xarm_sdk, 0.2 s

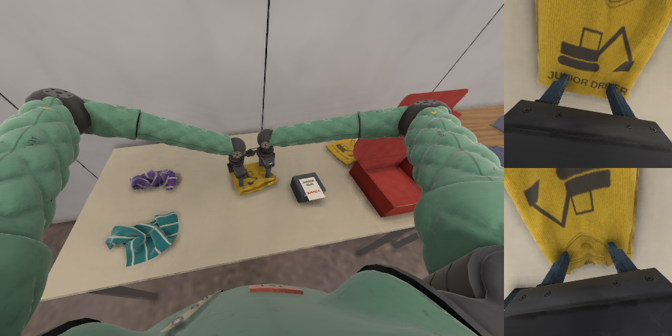R 702 -165 33, 0 0 -100, 97 23 0, 72. L 668 -25 31, 0 0 -100, -97 -22 0, 72. Base. Head -9 49. Camera 143 -14 715, 65 -10 -76, -15 -99 0
right.set_servo_cartesian([702.0, -165.5, 33.4, 179.9, -0.2, 103.0])
right.set_gripper_position(556)
left.set_servo_cartesian([667.9, -25.0, 30.9, -179.9, 0.1, -77.1])
left.set_gripper_position(558)
base.move(0.0, 0.0, 0.0)
head.move(-8.7, 48.7)

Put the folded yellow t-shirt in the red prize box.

right.set_servo_cartesian([702.3, -165.6, 21.6, 179.8, -0.2, 103.0])
left.set_servo_cartesian([668.1, -26.0, 19.7, -179.8, 0.0, -77.1])
base.move(0.2, 0.0, 0.0)
